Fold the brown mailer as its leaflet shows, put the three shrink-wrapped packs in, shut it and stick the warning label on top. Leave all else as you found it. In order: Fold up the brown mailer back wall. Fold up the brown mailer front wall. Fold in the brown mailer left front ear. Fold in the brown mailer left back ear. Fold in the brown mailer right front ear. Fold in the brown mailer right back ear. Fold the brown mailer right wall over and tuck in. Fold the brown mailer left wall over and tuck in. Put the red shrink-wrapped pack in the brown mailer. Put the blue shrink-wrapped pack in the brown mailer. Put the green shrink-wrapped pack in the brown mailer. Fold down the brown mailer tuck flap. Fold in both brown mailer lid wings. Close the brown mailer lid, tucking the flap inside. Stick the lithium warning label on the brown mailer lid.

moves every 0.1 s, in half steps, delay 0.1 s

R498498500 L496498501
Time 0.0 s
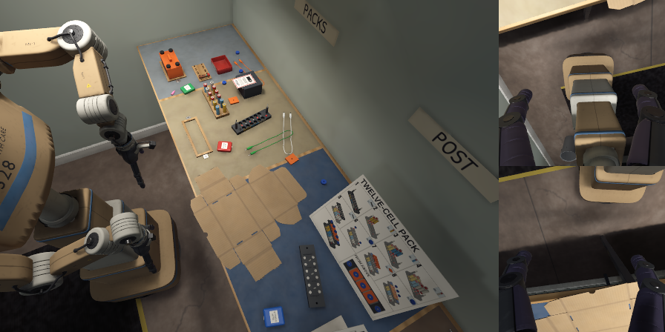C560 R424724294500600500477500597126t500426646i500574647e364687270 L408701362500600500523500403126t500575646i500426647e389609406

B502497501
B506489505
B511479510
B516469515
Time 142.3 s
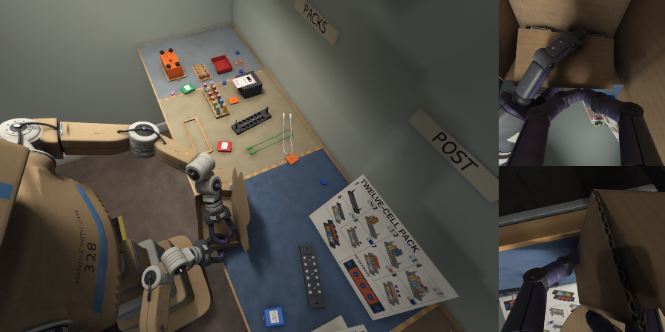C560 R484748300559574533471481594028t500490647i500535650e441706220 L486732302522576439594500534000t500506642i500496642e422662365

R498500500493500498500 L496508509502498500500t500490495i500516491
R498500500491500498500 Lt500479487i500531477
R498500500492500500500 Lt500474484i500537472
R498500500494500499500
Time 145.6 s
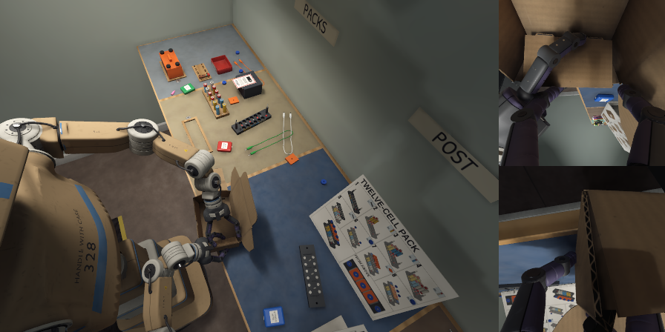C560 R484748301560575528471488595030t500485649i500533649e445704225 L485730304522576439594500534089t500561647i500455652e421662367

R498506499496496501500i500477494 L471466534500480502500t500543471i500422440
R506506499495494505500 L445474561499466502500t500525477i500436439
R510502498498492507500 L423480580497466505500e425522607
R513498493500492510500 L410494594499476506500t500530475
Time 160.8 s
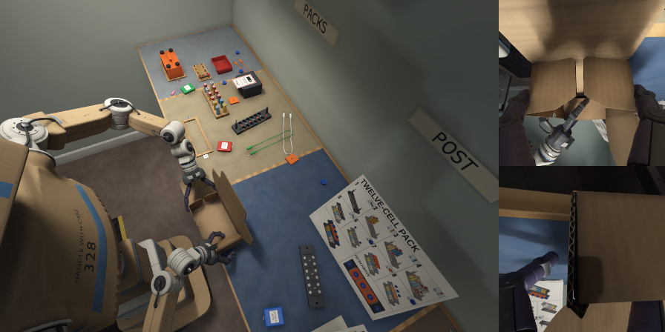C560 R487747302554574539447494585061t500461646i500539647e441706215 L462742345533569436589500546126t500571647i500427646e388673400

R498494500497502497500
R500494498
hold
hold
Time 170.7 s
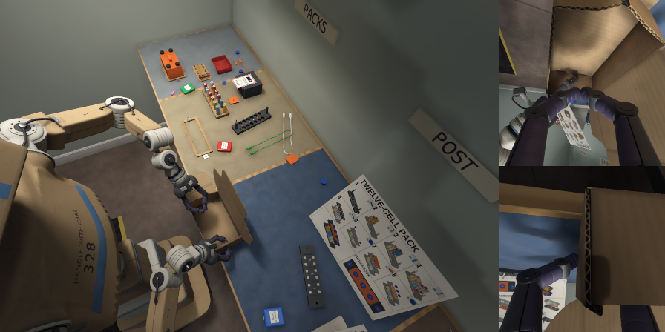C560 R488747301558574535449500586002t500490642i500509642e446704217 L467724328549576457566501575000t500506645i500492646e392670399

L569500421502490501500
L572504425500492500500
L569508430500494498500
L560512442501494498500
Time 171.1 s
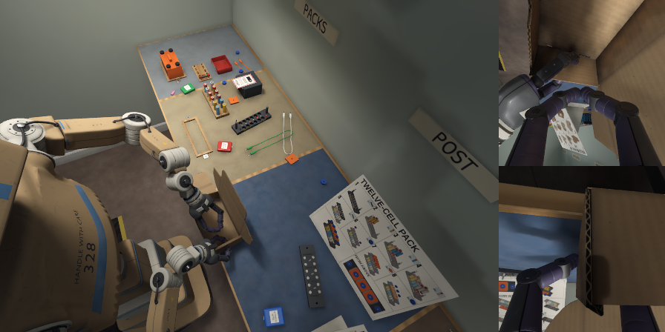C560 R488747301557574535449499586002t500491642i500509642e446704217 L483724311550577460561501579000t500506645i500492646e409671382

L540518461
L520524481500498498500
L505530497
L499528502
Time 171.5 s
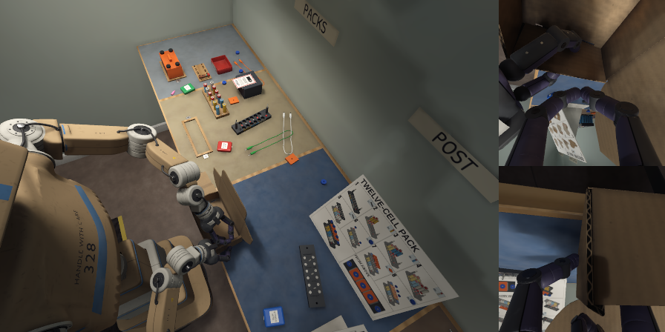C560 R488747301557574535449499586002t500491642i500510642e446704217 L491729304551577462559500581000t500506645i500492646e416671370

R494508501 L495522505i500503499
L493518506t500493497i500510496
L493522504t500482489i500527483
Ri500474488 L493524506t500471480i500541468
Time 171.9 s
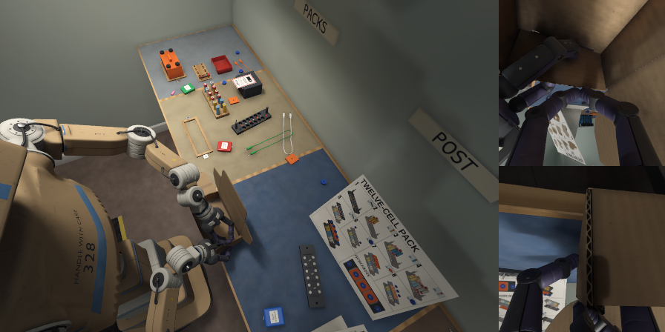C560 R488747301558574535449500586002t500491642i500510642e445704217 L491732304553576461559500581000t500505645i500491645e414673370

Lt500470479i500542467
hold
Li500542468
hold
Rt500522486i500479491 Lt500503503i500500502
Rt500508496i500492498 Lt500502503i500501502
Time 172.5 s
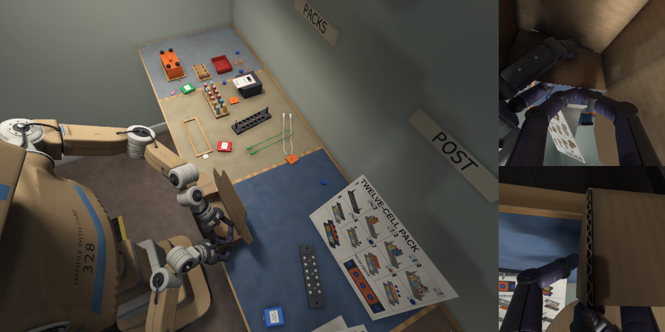C560 R488747301558574535449500586002t500491642i500510642e445704217 L491732304553575461559500581000t500502643i500492644e414674371

Rt500499500i500501500 Lt500502503
Rt500497500i500503500 L493524504
Rt500496500i500505500 Li500502502
Rt500484502i500517502
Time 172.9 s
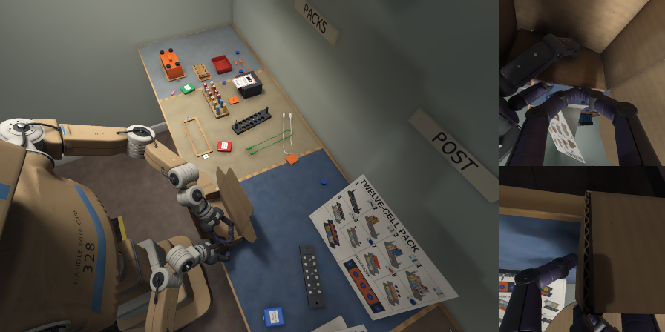C560 R488748301557574534449500586007t500487643i500511643e445705218 L491732305553575461559500581000t500504645i500492645e414674371

Rt500480503i500517503 Lt500492496i500511495
Rt500486503 Lt500479488i500528483
Rt500495501i500507502 Lt500469478i500541468
Lt500469478i500543467
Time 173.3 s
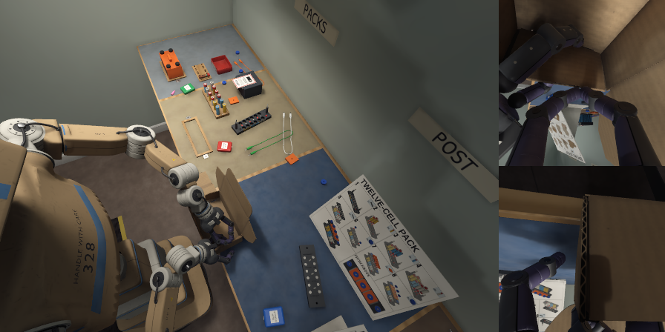C560 R488748301557575534449500586039t500471645i500526645e445705218 L491732305553575461559500581000t500504646i500492645e414674371

hold
L493526506
L491528506
L492530508
L492532508
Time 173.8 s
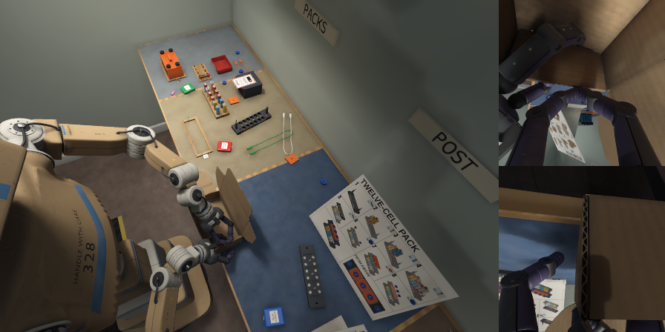C560 R488748301557575534449500586045t500469646i500530647e445705218 L491732305553575461559500581000t500502644i500492645e414674371

L490534509
L490536511
hold
L490536511
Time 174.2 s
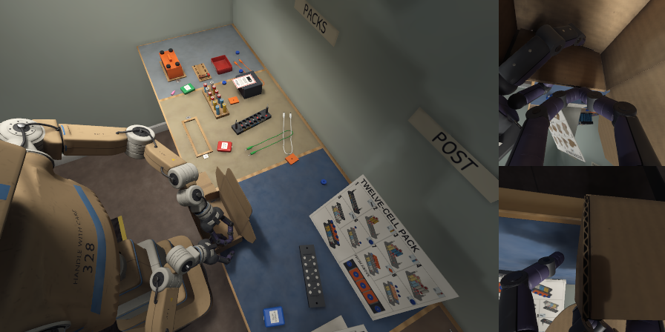C560 R488748301557575534449500586045t500469646i500530647e445705218 L491733305554574460559501581000t500502644i500492645e413674371

hold
Li500542468
hold
hold
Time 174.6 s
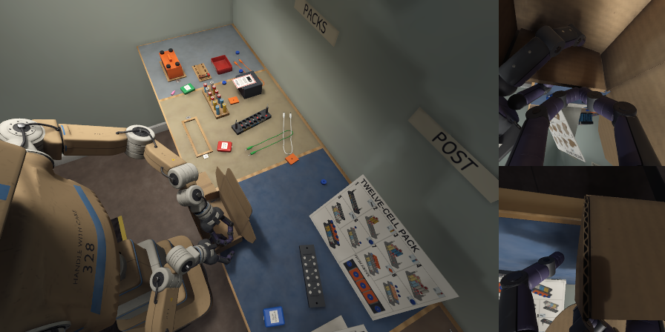C560 R488748301557575534449500586045t500469646i500530647e445705218 L491733305554574460559501581000t500502644i500493644e413675371

hold
R500498502
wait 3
L491528506505502505500t500475483i500538473
L493520504505504505500t500495494i500516490
L494508501505504505500t500520501i500488501
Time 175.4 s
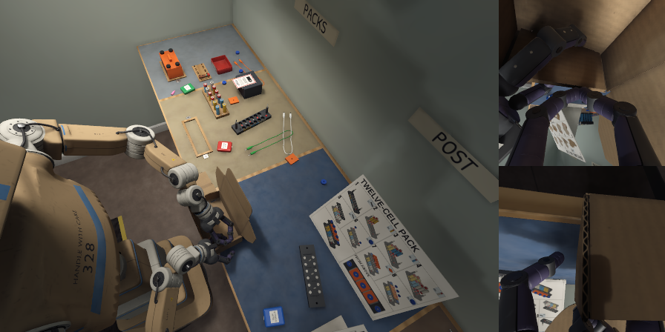C560 R488748301557575534449500586045t500469646i500530647e445705218 L490733305553574460559501580000t500502644i500493644e413674371

L496494499505504503500t500525502i500476502
R498496499 L496474499t500524503i500471504
R496496499500500498500 L492456502i500473503
L479456515502500501500i500491501e502476524
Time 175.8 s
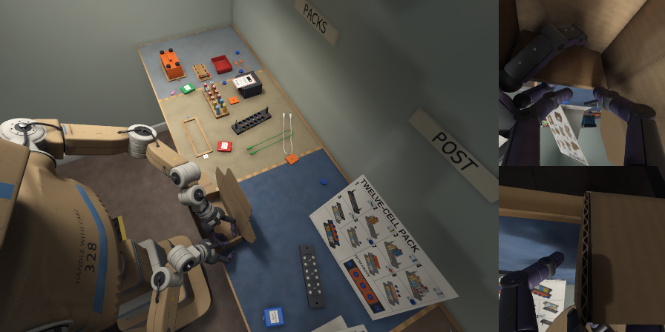C560 R488748302557575534449500586045t500469646i500530647e445705218 L490731304551576460561500579034t500526646i500475646e415673371

R498494499501500498500 L462470532503498503500i500501500e491484537
R498484500504498493500 L444478551503496503500e474492556
R500472502507494488500 L434486566503494503500
R501462504510492483500 L434494578501494504500
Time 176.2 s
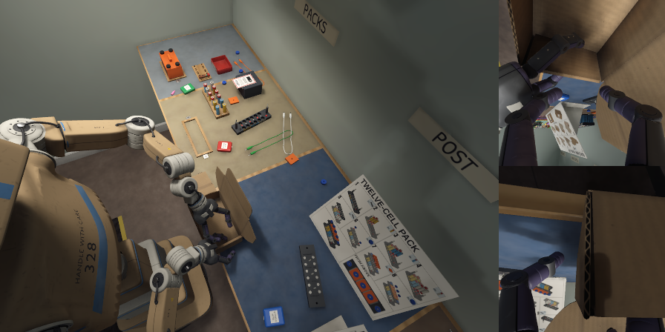C560 R488747301559572536448500585045t500469646i500530647e446704217 L483724311550578463560500580047t500531646i500467647e412669379

R500458502510490483500 L434500584499494502500i500501500
R500456500509486486500 L434500592498494499500
R497458497508482490500 L436500594497494497500
R491458490507474494500 L440504593497494497500
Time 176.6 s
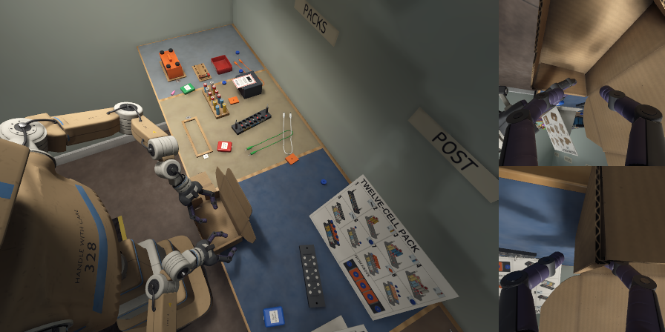C560 R489738302563563545442500581045t500469646i500530647e450702213 L469724329552578465556500583046t500531646i500469647e398670395

R486462485505468497500 L446508589497494497500
R486472485503464495500 L449522586497494495500
R489484490503464497500 L454536583496494491500
R492492494502462500500 L458548580493492489500
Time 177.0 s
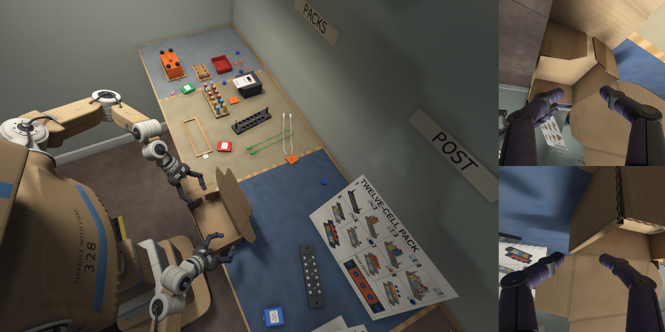C560 R487731300554559560425501567045t500469646i500530647e453698198 L457726349556575466552500585046t500531646i500469647e375670408

R495496495500462502500 L456552572492488485500
R497498497499462502500 L448550558493482479500
R497498497497464503500 L440542539492474475500
R498498499493468504500 L422536519489462470500
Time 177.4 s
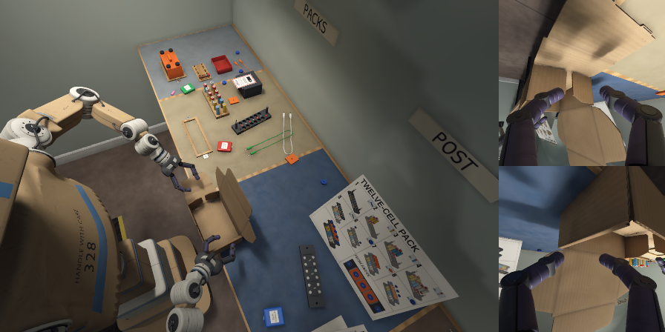C560 R486729300536558573410501544045t500469646i500530647e459689190 L447737364567567467544500590046t500531646i500469647e353670410

R499498504488472503500 L413532505488452468500e416530467
R495498514482472502500 L424524500483448473500e438542457
R493498522478472503500 L446516499475448481500
R493496531474472502500 L460512495470446485500
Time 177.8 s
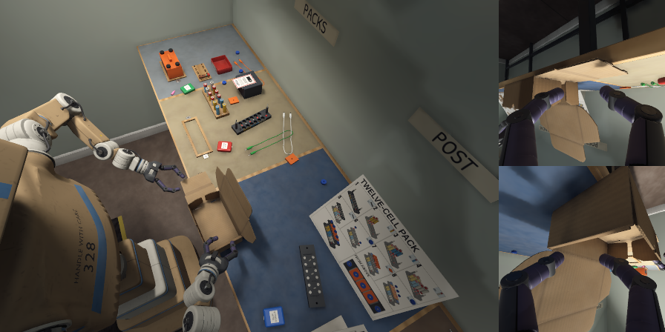C560 R485730301521563575403502526045t500469646i500530647e467683193 L433743367584552483519501598046t500531646i500469647e336675404

R490498535472476503500 L468510495470448487500
R489496538470480505500 L474512494474454486500
R484500537468484506500 L483516496480460484500
R484512535463496507500 L492530500493462479500
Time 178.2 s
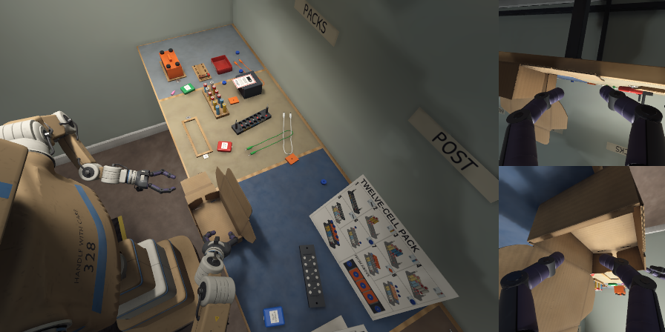C560 R482730309505578562400502505045t500469646i500530647e477677211 L424746368591540509480523595046t500531646i500469647e329686392

R485528530458508506500 L498544500508464475500
R487544524462514503500 L501548498515468476500
R490558517469516501500 L505542497518472479500
R494560508484510500500 L512524499511480487500
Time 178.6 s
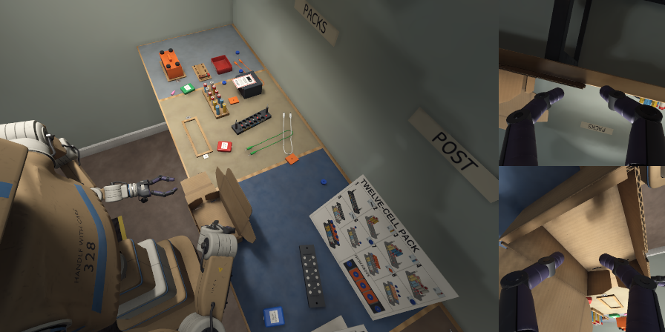C560 R480735315502591541400499506045t500469646i500530647e478671236 L423753369592526531463527589046t500531646i500469647e331701371

R498556499 L519508504505490495500e518518456
R499542496500502498500 L527502510501494498500e516510480
R500530498 L528502512501494498500
R500520498 L526500512501494498500
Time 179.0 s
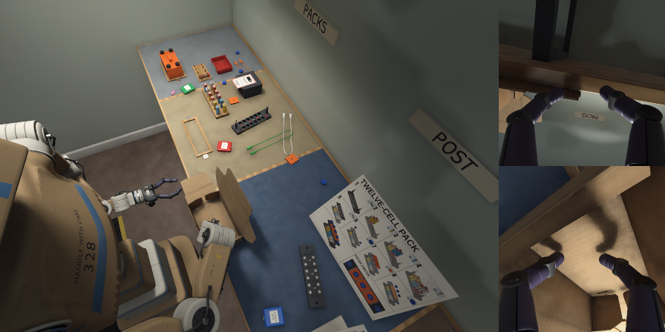C560 R479749316504595530401500512045t500469646i500530647e474674242 L427758371589515543454524586046t500531646i500469647e336707359

R500518498 L521500509
R500518498 L514500505500498500500
Rt500499501
Rt500503500i500495500 L502498500
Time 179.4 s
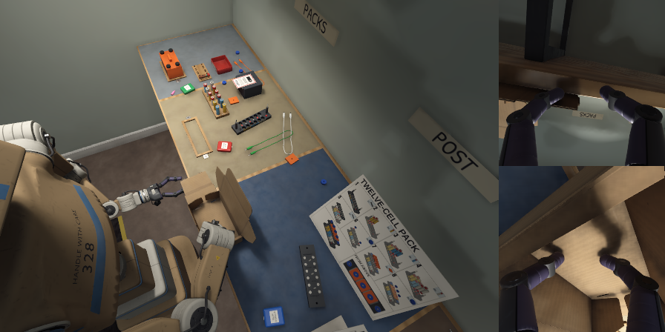C560 R479750317504595531401500512045t500469645i500531645e474674242 L431759373588514546452524584046t500531646i500469647e340708357

Rt500508499i500487499
Rt500513497i500479496
Rt500515497i500477495
Rt500510498i500487497 L500498502
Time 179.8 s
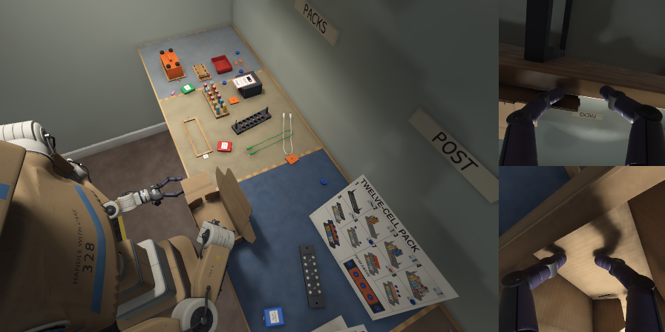C560 R480750317505595531401501513029t500474644i500519643e474674242 L432759373588514546452524584046t500531646i500469647e340708357

R489514497t500493503i500516504 L500498502
Rt500490504
Rt500490504
Rt500491503i500514503
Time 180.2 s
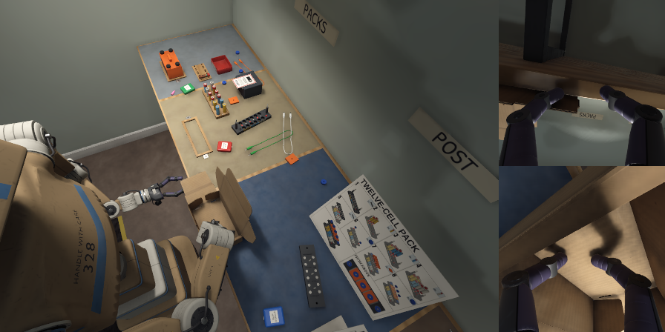C560 R479750317506595531401502513032t500472645i500521644e474675242 L432759374588514546452524584046t500531646i500469647e340708357

Rt500491503i500514504
Rt500491503i500515504 L501492498496500499500
Rt500490503i500516504 L501484498488498495500
Rt500489503i500517504 L500478498482496492500
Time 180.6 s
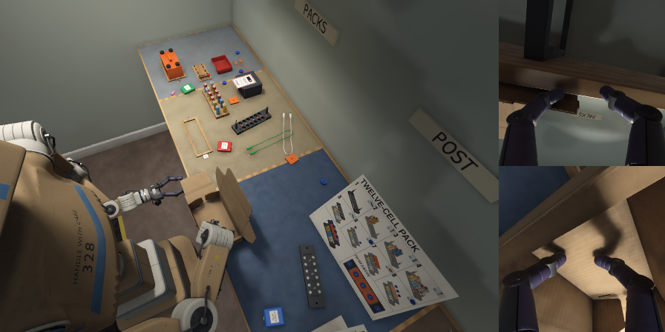C560 R479750317506595531401502513036t500472645i500524645e474675242 L432758374588514546452526584046t500531646i500469647e340708358

Ri500518504 L501474498477496491500
Rt500489502i500520503 L503474497473498492500
Rt500488502i500521503 L503474497471500493500
Ri500521503 L505474497469502491500
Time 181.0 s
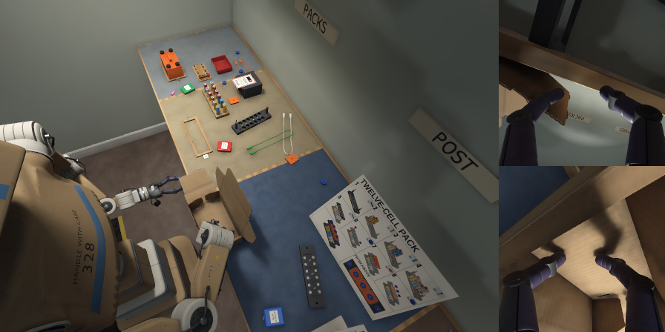C560 R479750317506595531401502513039t500471646i500526645e474675242 L432753373587517545452544576045t500531646i500469647e336706361

Rt500488502i500521503 L506472492469506491500
L510468489468508493500
Ri500519503 L511462487466512496500
L514458482470512497500
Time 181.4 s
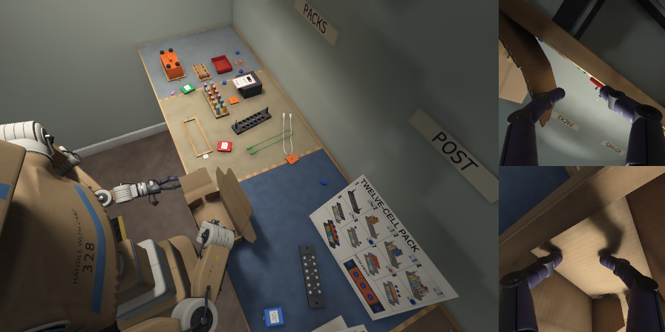C560 R479750317505595531401501513049t500466646i500531646e474674242 L434747371590523537458563565044t500531646i500470646e332703368

Rt500493502 L519456477477510499500i500498500
Rt500495501 L524456472484510504500
Rt500496501i500514503 L526454465487510507500i500497500e514494523
Rt500497501i500513503 L530458462490508509500
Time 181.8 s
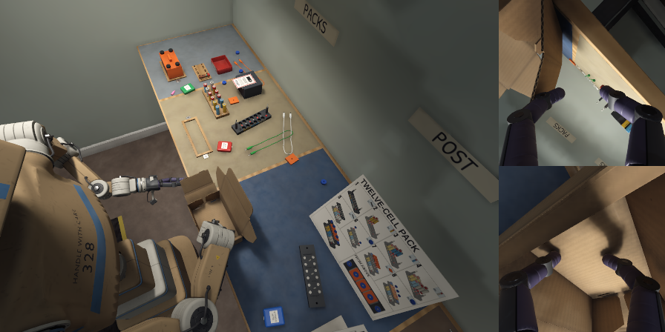C560 R479750317505595531401501512054t500464647i500535646e474674242 L438738366592529526462573557045t500531646i500470646e331699375

Rt500498501i500512503 L534464461492508508500
Ri500511503 L534472461492504510500
Rt500499500 L532482461493498512500
Ri500509503 L530486464491492513500
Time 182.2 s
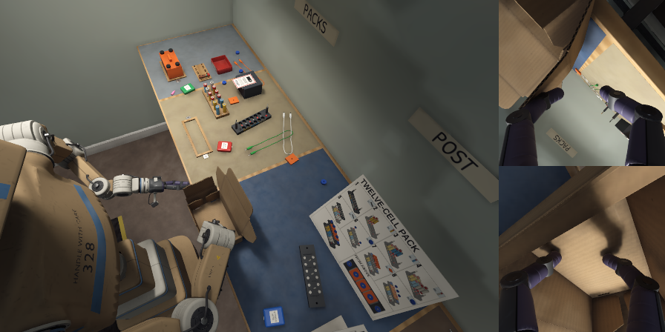C560 R479749317504595531401500512053t500465647i500535647e474674242 L446732358591537520458574553046t500531646i500469646e336701375

Rt500500499 L531490466489488515500
Rt500501500i500508503 L531492466492488516500
Rt500502500 L531496468498492517500
Rt500503500i500507502 L534502471504494517500i500500501
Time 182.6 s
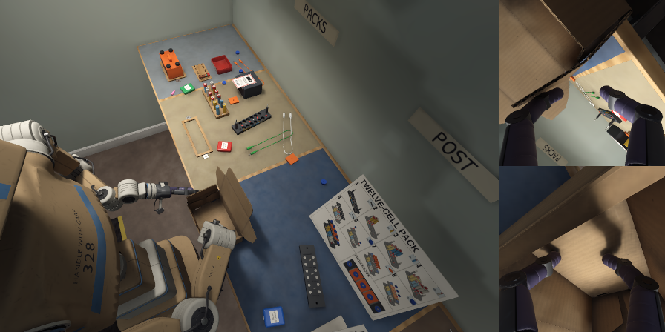C560 R479750317503595531401499512053t500465646i500535647e474674242 L452730351584548524447572545046t500531646i500468646e345708362

Rt500503500i500506502 L533506475511496520500
Rt500504500i500505502 L532508478514498523500
L531508482516502525500e564498425
Rt500505500i500504502 L528510489516506525500e553494431
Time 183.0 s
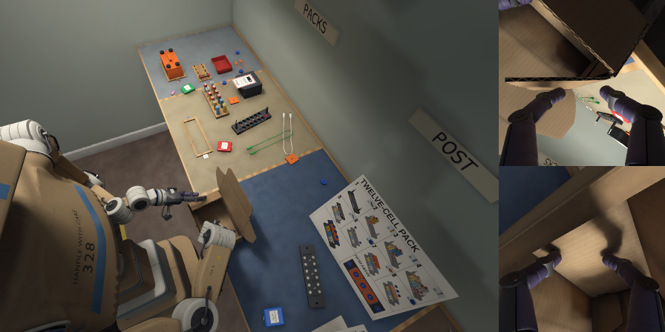C560 R479750317503595531401499512053t500465646i500535647e474674242 L459732346576558530436559549044t500531646i500471647e358711346

Rt500506500i500503502 L525512494519512526500i500497501e547490449
Ri500502502 L520512499520516524500i500497500e543490475
Rt500506499i500500502 L515510503519518520500
Rt500506499i500499502 L511510502518520516500i500498500
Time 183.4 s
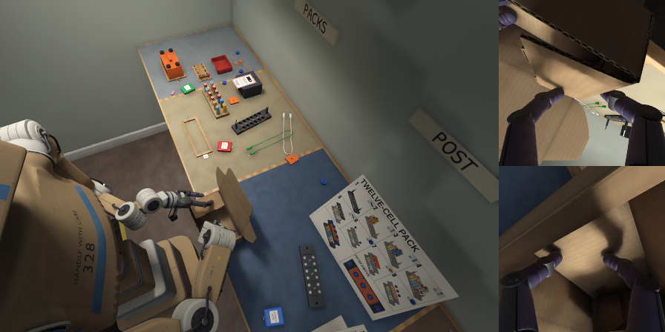C560 R480750317504595532401500512053t500466647i500536647e474674242 L465735345568566531433540562046t500531646i500469647e368709336

Rt500506499i500498502 L509510502520522516500
L507512502522522513500e509500504
Rt500505500i500498502 L507514504522522513500e504500507
Ri500497502 L507514504521524511500i500501500e504500516
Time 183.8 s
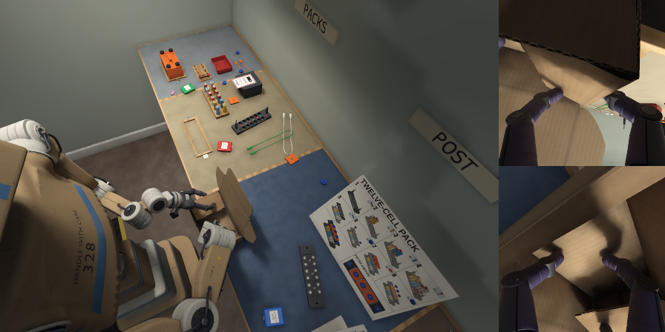C560 R479750317503595532401499512049t500468646i500534647e474674242 L467738345565569531441522577047t500531646i500467647e372709337

L510516506523526511500i500501500
Ri500496502 L508520508521522509500
L506522507516516506500
Ri500495501 L499522506513512501500i500502500
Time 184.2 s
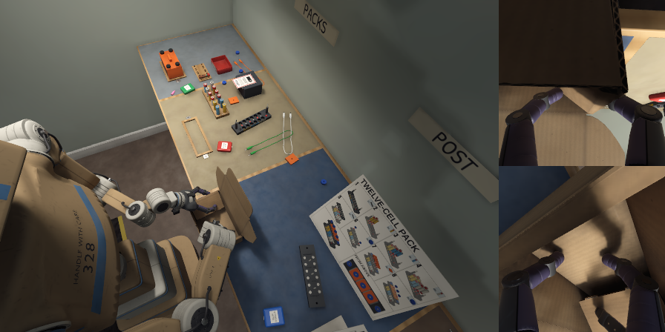C560 R479750317503595532401499512049t500469646i500534647e474674242 L469742346565569531454505588047t500531646i500467647e373709341

Rt500504499i500494501 L495522505508508498500
L493518504505504497500
Ri500493501 Li500503500
L498502500
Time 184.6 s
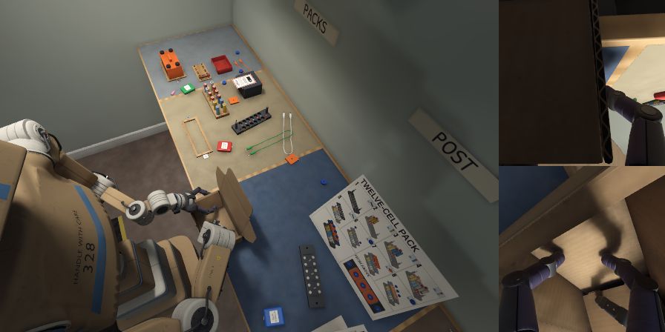C560 R479750317503595532401499512047t500470646i500533647e474674242 L468746347568567531458500591047t500531646i500468647e370710344

Ri500493501
Rt500503500
Ri500492501
Rt500502500 L499500502t500495500i500501500
L497502505502500501500
